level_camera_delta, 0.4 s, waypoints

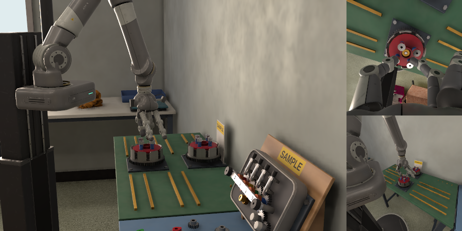R -121 453 1690, 1 100 0, 46 0 -89, 29, tips 0 -27 176, 30 123 159, 0 25 178, -30 125 157. Base. Camera 594, 0 22 98, 100 1 0

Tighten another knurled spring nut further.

R516500490500393500499t500500500i500502498m500501500r500500500
